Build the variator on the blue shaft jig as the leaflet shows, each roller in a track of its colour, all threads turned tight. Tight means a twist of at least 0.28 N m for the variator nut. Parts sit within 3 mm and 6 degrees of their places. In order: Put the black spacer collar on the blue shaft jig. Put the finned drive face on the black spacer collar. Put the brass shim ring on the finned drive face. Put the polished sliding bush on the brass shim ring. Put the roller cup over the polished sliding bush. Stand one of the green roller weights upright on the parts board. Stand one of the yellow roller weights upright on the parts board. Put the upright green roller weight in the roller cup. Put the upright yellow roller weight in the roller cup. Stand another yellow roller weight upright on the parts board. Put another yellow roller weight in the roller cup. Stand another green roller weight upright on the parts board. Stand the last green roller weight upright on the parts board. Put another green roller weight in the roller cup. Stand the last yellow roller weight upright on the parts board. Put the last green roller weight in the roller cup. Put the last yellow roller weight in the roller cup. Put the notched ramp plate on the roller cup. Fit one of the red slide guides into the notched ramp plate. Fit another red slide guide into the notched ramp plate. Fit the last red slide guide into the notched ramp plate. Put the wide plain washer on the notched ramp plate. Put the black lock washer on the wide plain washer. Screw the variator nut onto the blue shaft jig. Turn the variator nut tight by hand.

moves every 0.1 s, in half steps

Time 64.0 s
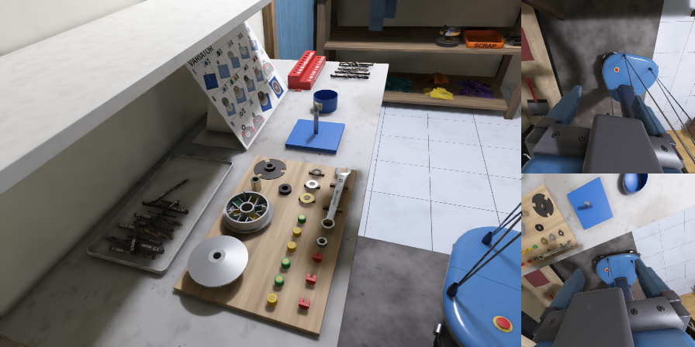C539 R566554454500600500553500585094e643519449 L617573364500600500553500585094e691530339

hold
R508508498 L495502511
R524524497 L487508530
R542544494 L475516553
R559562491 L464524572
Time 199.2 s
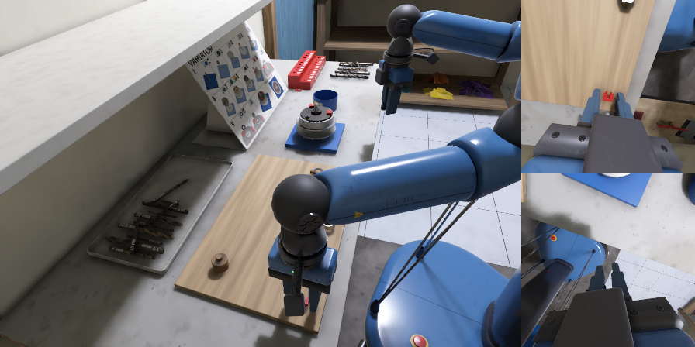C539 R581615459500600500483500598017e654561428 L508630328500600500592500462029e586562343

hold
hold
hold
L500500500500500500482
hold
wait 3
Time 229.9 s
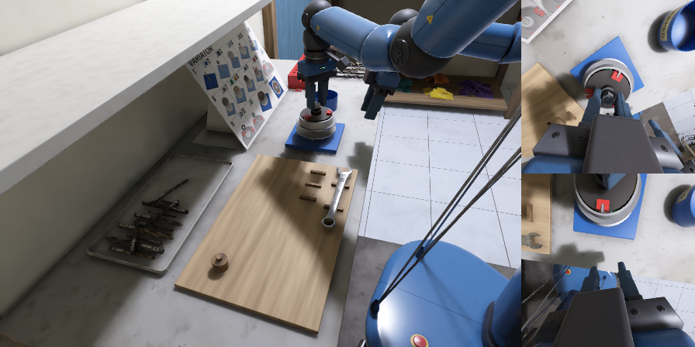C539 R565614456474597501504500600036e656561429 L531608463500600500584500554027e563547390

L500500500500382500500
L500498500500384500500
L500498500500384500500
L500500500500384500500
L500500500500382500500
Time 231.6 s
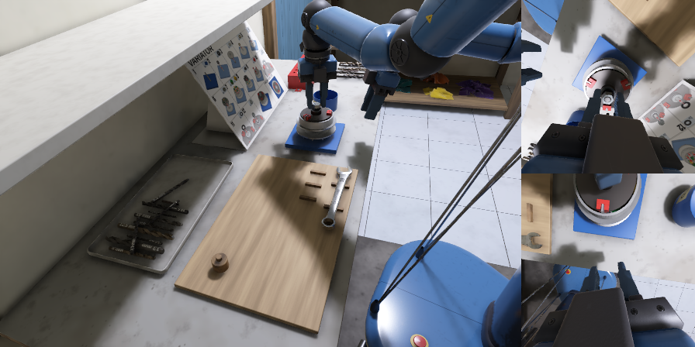C539 R565614456474597501504500600036e656561429 L530608463500600500400500494027e563546390

hold
hold
L500500500
hold
L500500500500510500500
L500500500500550500500
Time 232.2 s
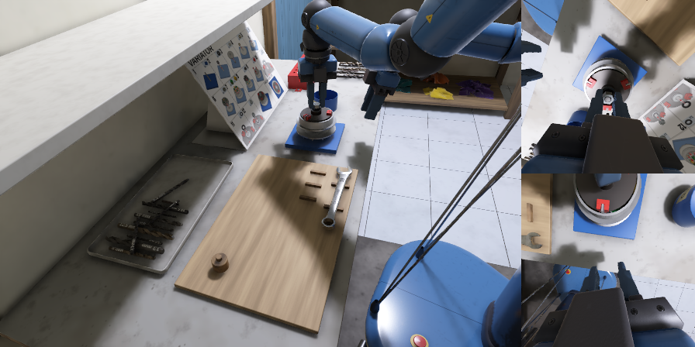C539 R565614456474597501504500600036e656561429 L531608463500600500400500497021e563546390

L500500500500592500500
L500500500500612500500
L500500500500616500500
L500500500500618500500
L500500500500618500500
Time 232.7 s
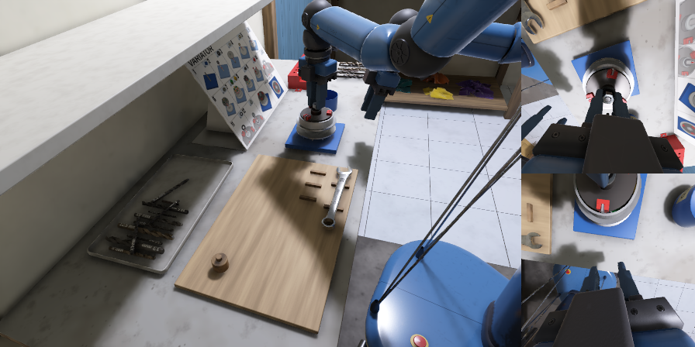C539 R565614456474597501504500600036e656561429 L531608463500600500443500582021e563546390

L500500500500616500500
L500500500500616500500
L500500500500618500500
L500500500500618500500
L500500500500616500500
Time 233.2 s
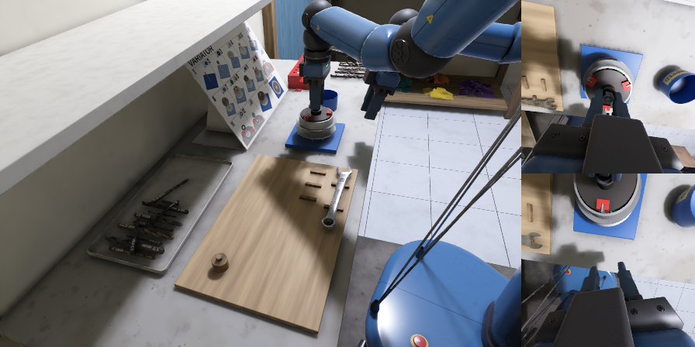C539 R565614456474597501504500600036e656561429 L531608463500600500548500587021e563547390

L500500500500616500500
L499500502500618500500
L499500502500618500500
L499500502500618500500
L500500500500618500500
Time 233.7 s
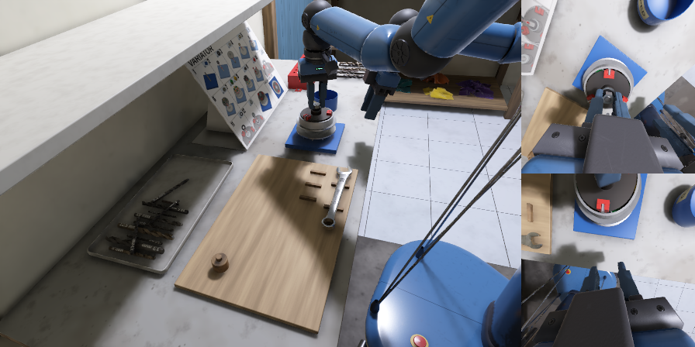C539 R565614456474597501504500600036e656561429 L531608463500600500600500495021e563546390

L500500500500616500500
L500500500500616500500
L502500501500616500500
L502500501500618500500
L502500501500618500500
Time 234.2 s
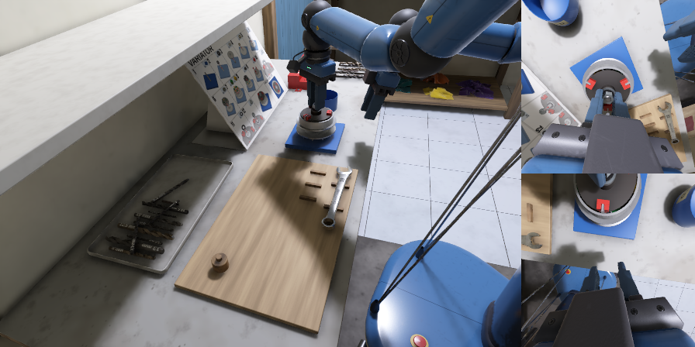C539 R565614456474597501504500600036e656561429 L531608463500600500541500409021e563547390

L500500500500616500500
L500500500500616500500
L500500500500618500500
L500500500500618500500
L500500500500608500500
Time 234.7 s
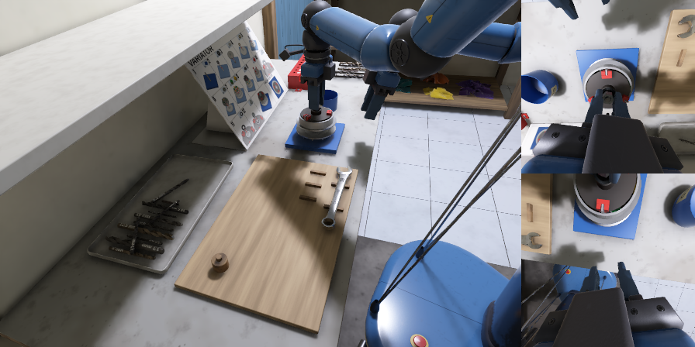C539 R565614456474597501504500600036e656561429 L531608463500600500436500423021e563546390

L500500500500568500500
L500500500500524500500
hold
hold
L500500500500500500510
L500500500500500500506
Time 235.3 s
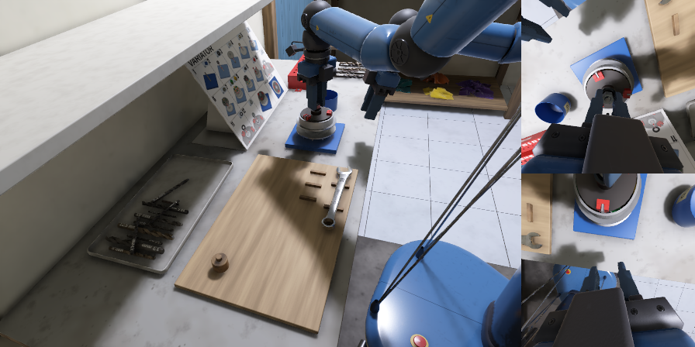C539 R565614456474597501504500600036e656561429 L531608463500600500416500445021e563546390

hold
hold
L500500500500474500500
L500498500500426500500
L501498498500394500500
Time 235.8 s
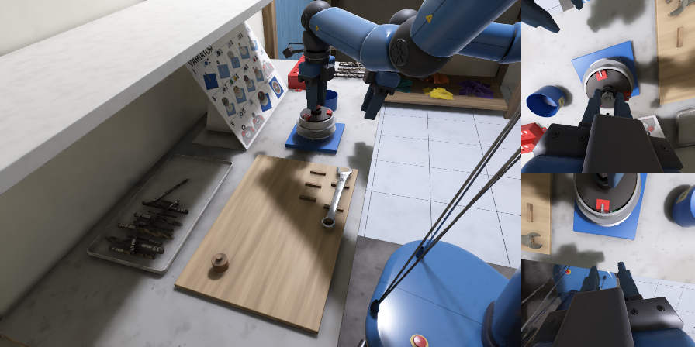C539 R565614456474597501504500600036e656561429 L531608463500600500433500426027e563546390

L501500498500384500500
L500500500500384500500
L500500500500384500500
L500500500500382500500
L500500500500382500500
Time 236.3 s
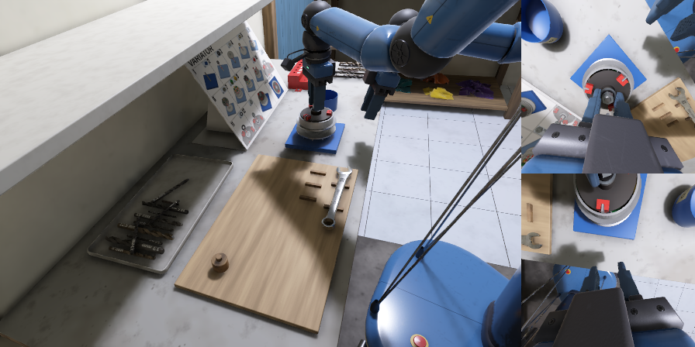C539 R565614456474597501504500600036e656561429 L531608463500600500525500403027e563547389

L500498500500384500500
L500498500500384500500
L500500500500384500500
L500500500500382500500
L500500500500382500500
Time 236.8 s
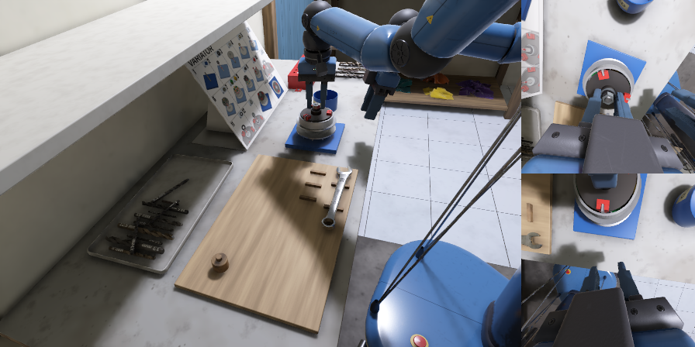C539 R565614456474597501504500600036e656561429 L530608463500600500600500490027e563547389

L500500500500384500500
L500498500500384500500
L500498500500382500500
L500500500500384500500
L501500498500384500500
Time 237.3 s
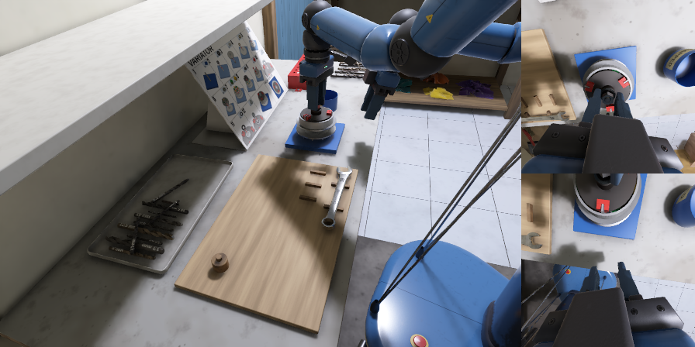C539 R565614456474597501504500600036e656561429 L530608463500600500553501585027e563546390

L501500498500384500500
L500500500500384500500
L500500500502382501500
L500498500502382501500
L501500498500382500500
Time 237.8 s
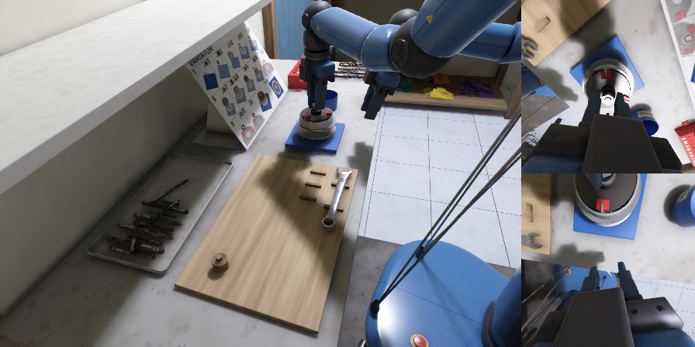C539 R565614456474597501504500600036e656561429 L531608463499600500448500585027e563546390

L500498500500384500500
L500500500500384500500
L500500500500384500500
L500500500500410500500
L500498500502456501500
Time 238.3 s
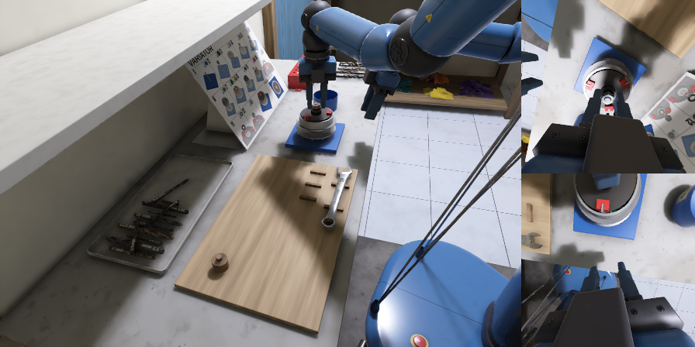C539 R565614456474597501504500600036e656561429 L531608463500600499400500500027e563546390

hold
hold
hold
L502500501500500500484
hold
L500500500
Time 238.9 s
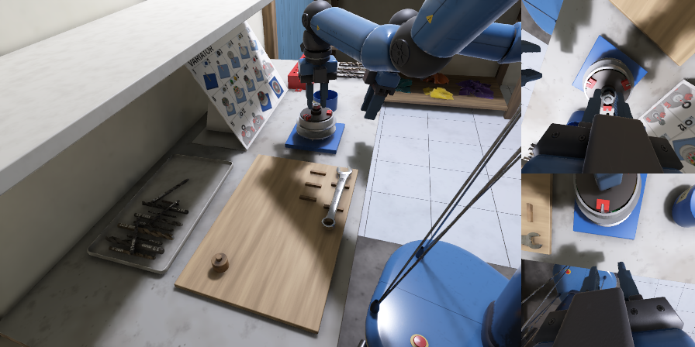C539 R565614456474597501504500600036e656561429 L531608463500600500400500494027e563546390

hold
hold
hold
L500500500500528500500
L500500500500574500500
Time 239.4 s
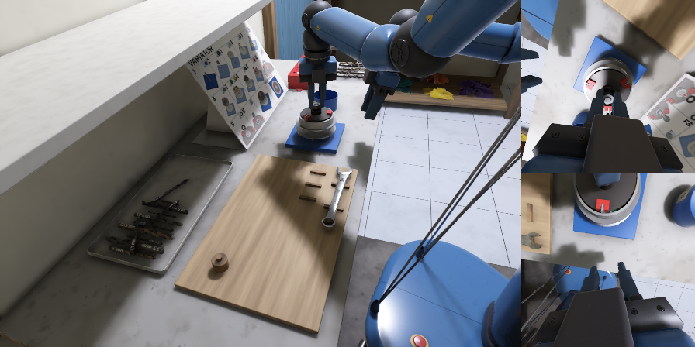C539 R565614456474597501504500600036e656561429 L531608463500600500401500511018e563546390

L500500500500606500500
L500500500500614500500
L500500500500616500500
L500500500500618500500
L500500500500616500500
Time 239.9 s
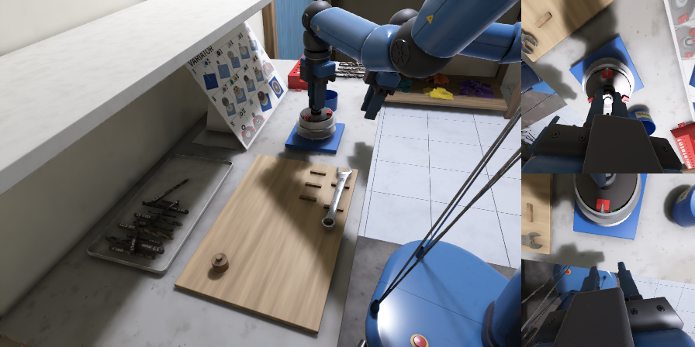C539 R565614456474597501504500600036e656561429 L531608463500600500453500588018e563547390

L500500500500616500500
L500500500500618500500
L500500500501618498500
L500500500501616498500
L500500500500616500500
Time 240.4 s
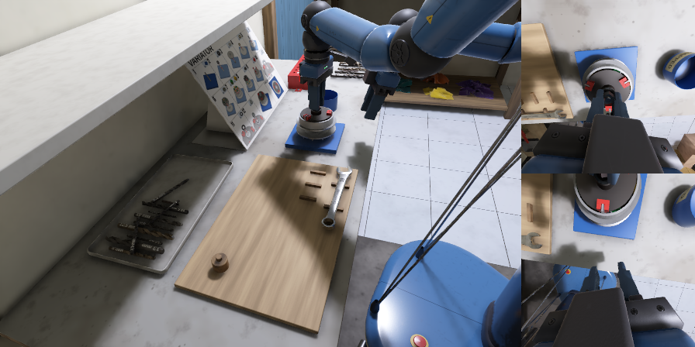C539 R565614456474597501504500600036e656561429 L531608463501600500567499575018e563547389

L499500502500616500500
L499500502500616500500
L499500502500616500500
L500500500501618498500
L502500501501618498500
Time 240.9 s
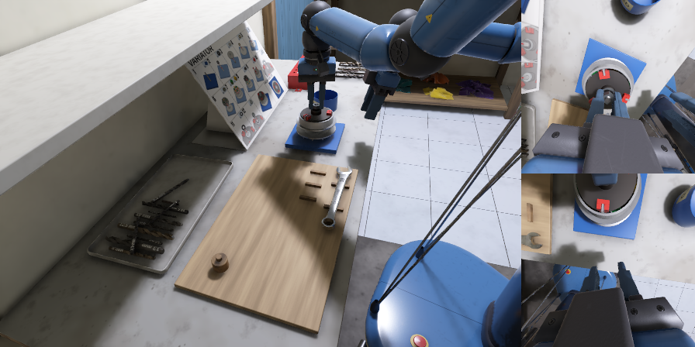C539 R565614456474597501504500600036e656561429 L531609463501600500596499473018e563546390

L502500501500616500500
L502500501501616498500
L502500501501618498500
L502500501501618498500
L502500501501616498500
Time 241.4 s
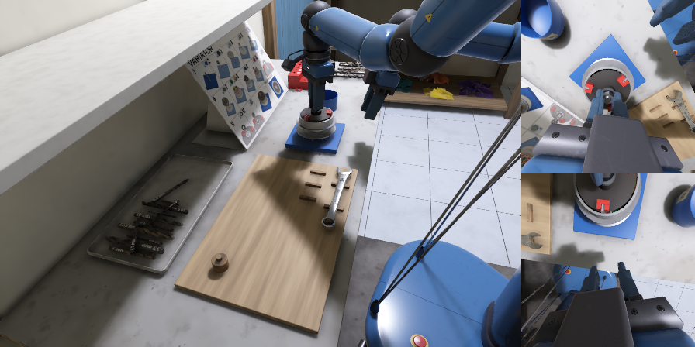C539 R565614456474597501504500600036e656561429 L530609463500600499519499402018e563546390

L502500501501616498500
L502500501501618498500
L502500501501618498500
L500498500501616498500
L501498498501590498500
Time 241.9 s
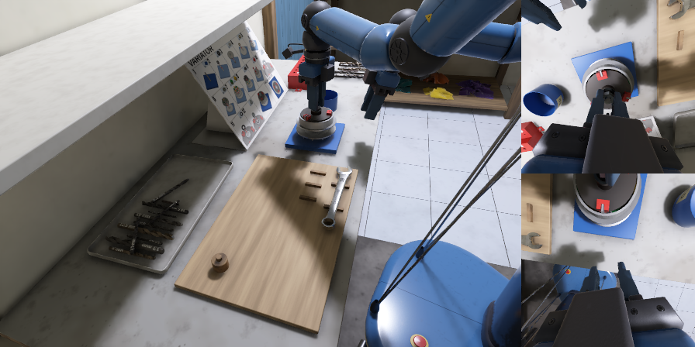C539 R565614456474597501504500600036e656561429 L531609463500600499423500437018e563546390

L501498498500544500500
hold
hold
L500498500500500500510
L500498500500500500509
hold
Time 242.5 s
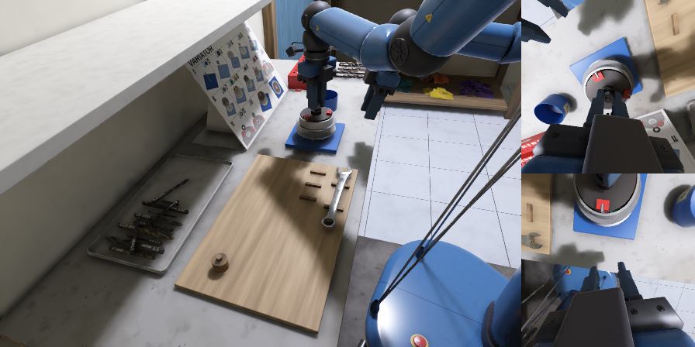C539 R565614456474597501504500600036e656561429 L531609463500600499416500446024e563546390

hold
L501500498500490500500
L501500498500450500500
L500500500500408500500
L500500500500390500500
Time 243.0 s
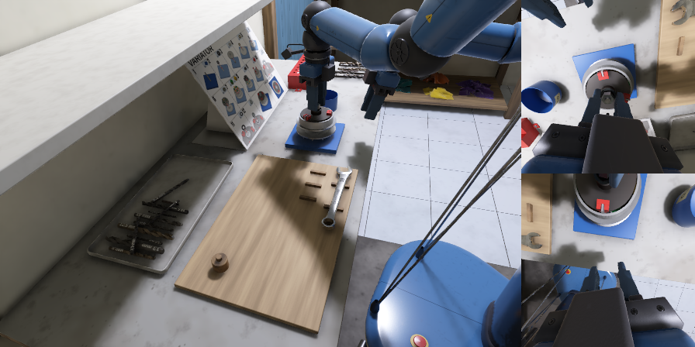C539 R565614456474597501504500600036e656561429 L531609463500600499441500419027e563546390

L500500500500386500500
L500500500500384500500
L500500500500384500500
L500498500500386500500
L500498500500386500500
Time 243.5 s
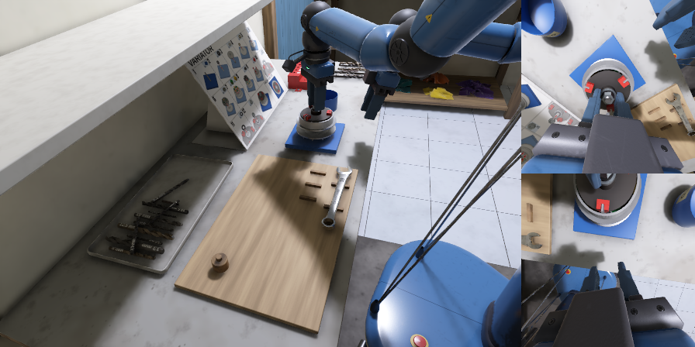C539 R565614456474597501504500600036e656561429 L531609463501600500544500410027e563546390

L501500498498386499500
L501500498498384499500
L500500500499384502500
L500500500499384502500
L502500501500386500500
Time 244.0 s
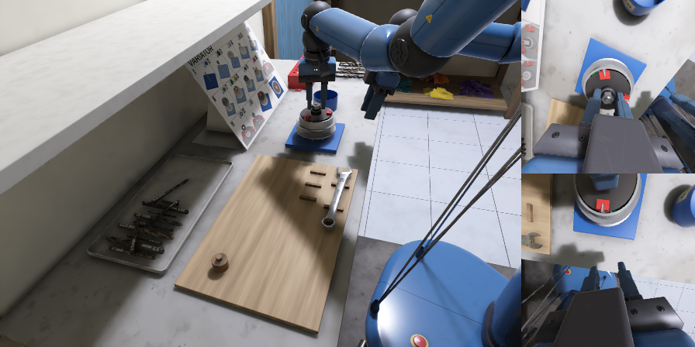C539 R565614456474597501504500600036e656561429 L531609463500600500600500498027e563546390

L500498500500386500500
L500498500500386500500
L500500500500384500500
L500500500500384500500
L500500500500386500500
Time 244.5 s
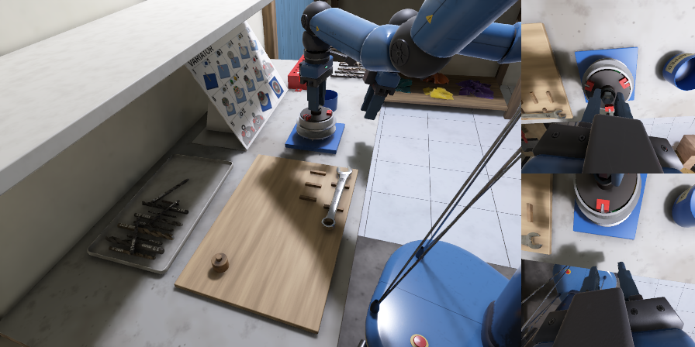C539 R565614456474597501504500600036e656561429 L531609463500600500548500588027e563546390

L500500500500386500500
L500500500500384500500
L500498500500384500500
L500498500500386500500
L500500500500386500500
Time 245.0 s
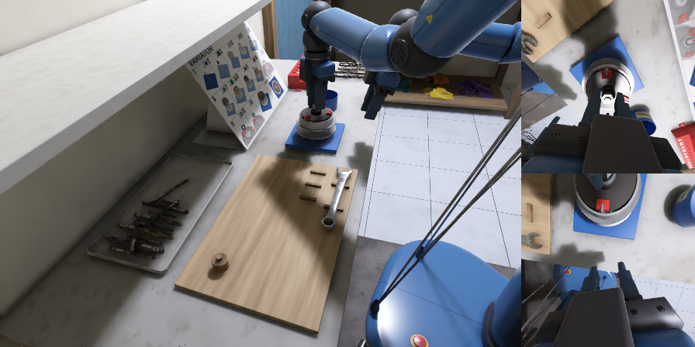C539 R565614456474597501504500600036e656561429 L531609463500600500445500583027e563546390

L500500500500392500500
L500498500500434500500
L500498500500476500500
hold
hold
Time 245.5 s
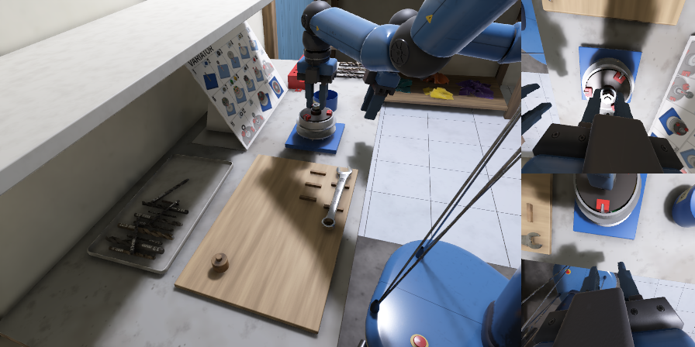C539 R565614456474597501504500600036e656561429 L531609463500600500410500545027e563546390

L501500498500502500484
hold
L500500500
hold
L500500500500508500500
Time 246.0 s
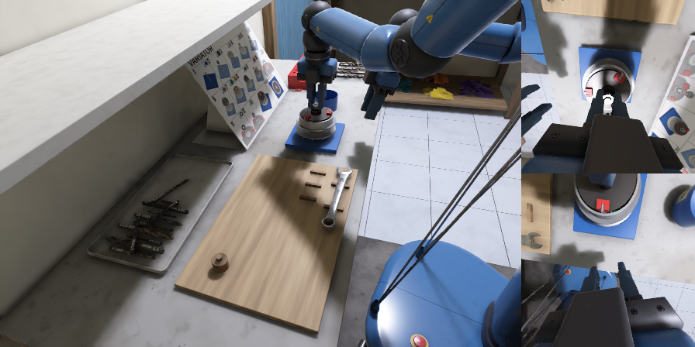C539 R565614456474597501504500600036e656561429 L531609463500600500411500545018e563546390

L500500500500548500500
L500500500500592500490
L500500500500612500500
L500500500500614500500
L500500500500614500500
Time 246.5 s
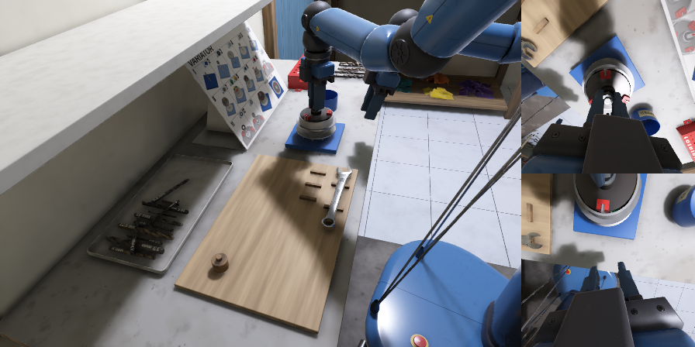C539 R565614456474597501504500600036e656561429 L531609463500600500470500595018e563546390

L500500500500614500500
L500500500500616500500
L500500500500616500500
L500500500500616500500
L500500500500616500500
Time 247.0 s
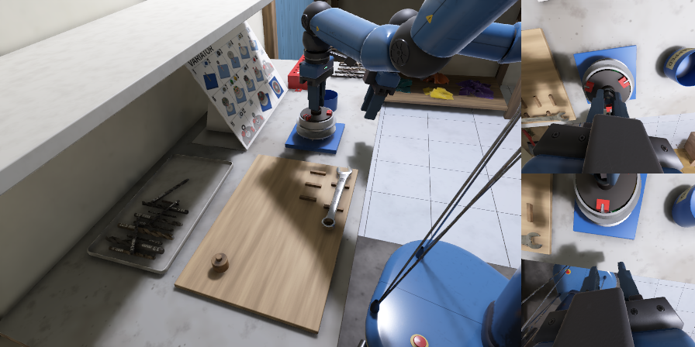C539 R565614456474597501504500600036e656561429 L531609463500600500571500571018e563546390

L500500500500614500500
L500500500500614500500
L500500500500616500500
L500500500500616500500
L500500500500614500500
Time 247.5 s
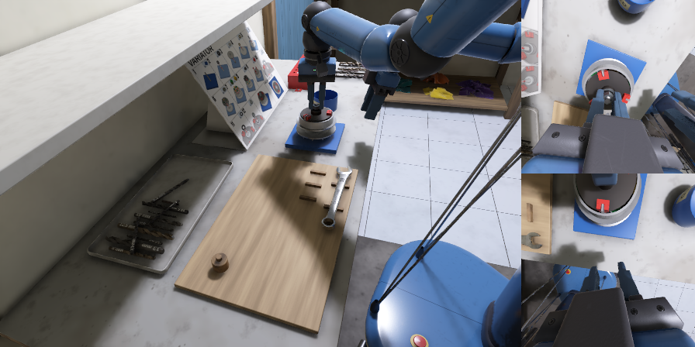C539 R565614456474597501504500600036e656561429 L531609463500600500595500470018e563546390

L500500500500614500500
L500500500500616500500
L500500500500616500500
L500500500500614500500
L500500500500614500500
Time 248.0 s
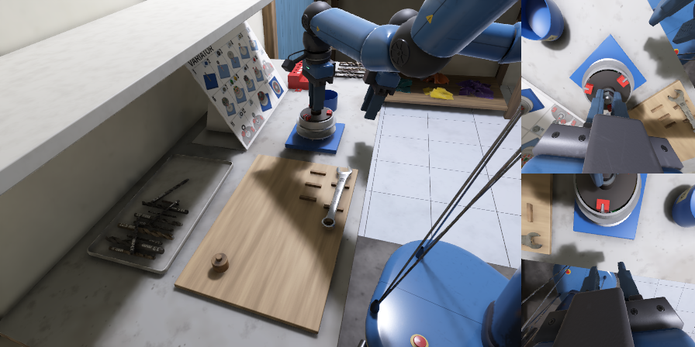C539 R565614456474597501504500600036e656561429 L531609463500600500518500402018e563546390

L500500500500616500500
L500500500500616500500
L500500500500616500500
L500500500500608500500
L500500500500566500500
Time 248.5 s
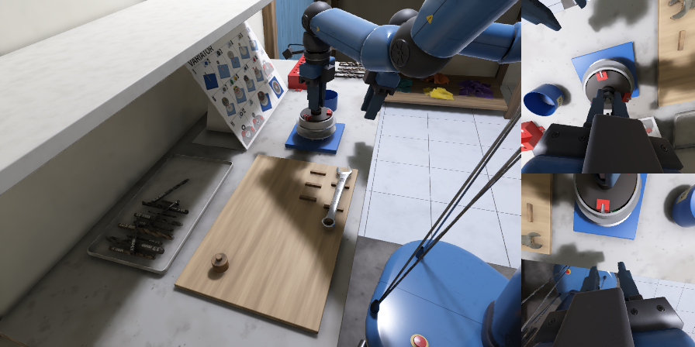C539 R565614456474597501504500600036e656561429 L531609463500600500422500437018e563547390

L500500500500522500500
L500500500500504500500
hold
hold
L500498500500500500510
L500498500500500500509
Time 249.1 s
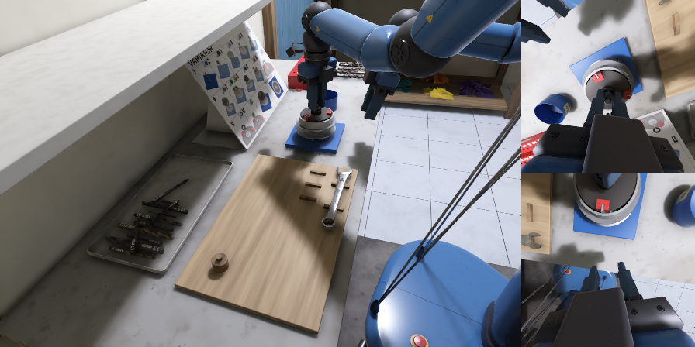C539 R565614456474597501504500600036e656561429 L531609463500600500416500446018e563547390

hold
hold
L500500500500492500500
L500500500500452500500
L500500500500408500500
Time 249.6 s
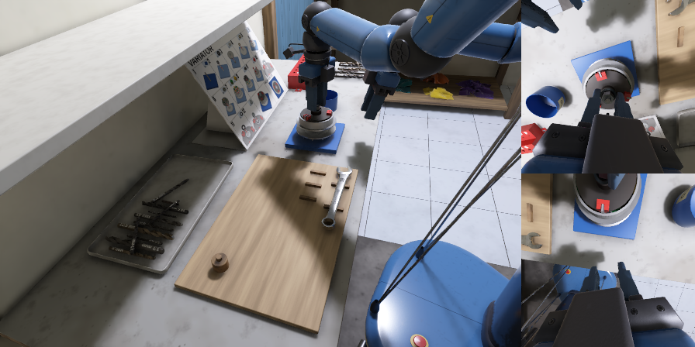C539 R565614456474597501504500600036e656561429 L531609463500600500432500426028e563546390

L500500500500388500500
L500500500500384500500
L500500500500386500500
L500498500500386500500
L500498500500386500500
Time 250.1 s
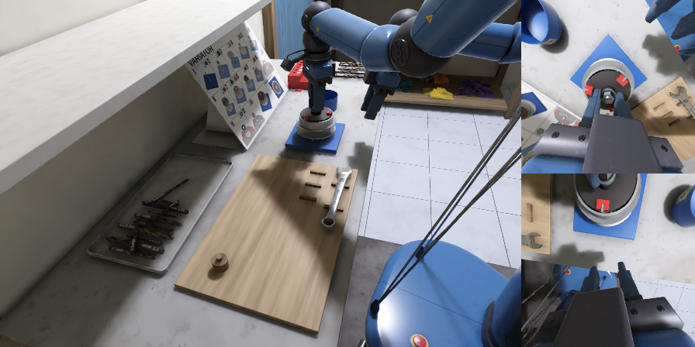C539 R565614456474597501504500600036e656561429 L531609463500600500534500406027e563546390

L500500500500386500500
L501500498500384500500
L501500498500384500500
L500500500500384500500
L500500500500384500500
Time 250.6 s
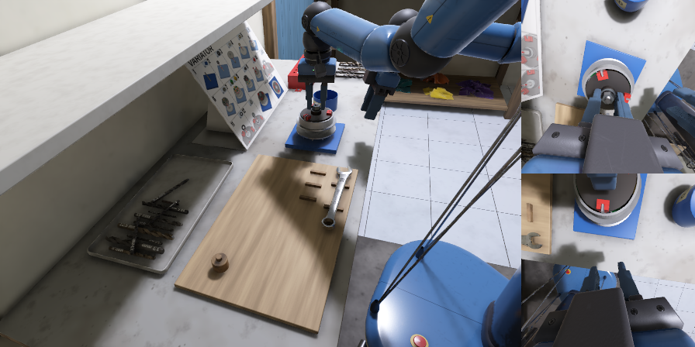C539 R565614456474597501504500600036e656561429 L531609463500600500599500487027e563547390

L500498500500386500500
L500498500500386500500
L500500500500386500500
L500500500500384500500
L500500500500384500500
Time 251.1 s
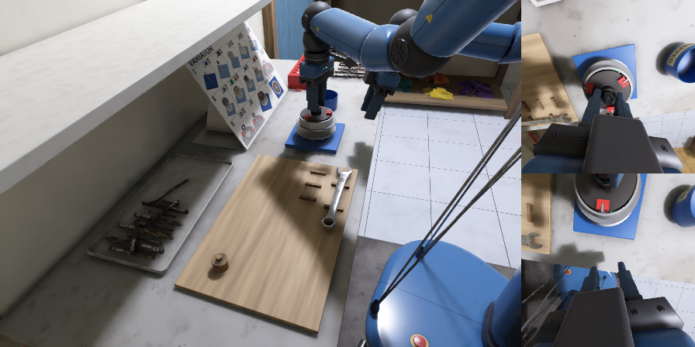C539 R565614456474597501504500600036e656561429 L530609463500600500558500582027e563546390

L500500500500386500500
L500500500500386500500
L500498500500384500500
L501498498500384500500
L501500498502384501500
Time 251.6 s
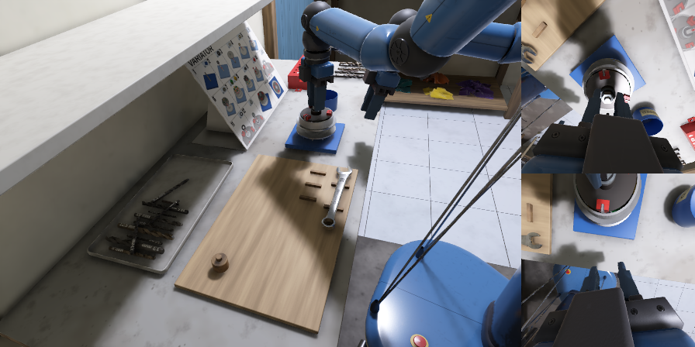C539 R565614456474597501504500600036e656561429 L531609463500600500454500589027e563546390

L500500500502386501500
L500500500500394500500
L500500500500434500500
L500500500500476500500
hold
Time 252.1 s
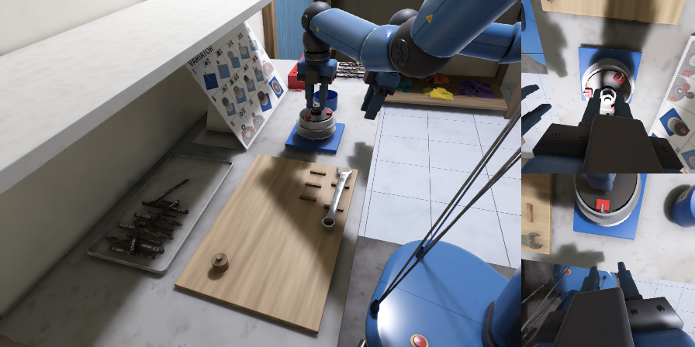C539 R565614456474597501504500600036e656561429 L531609463500600500411500545027e563546390

hold
L500498500500502500473
hold
hold
hold
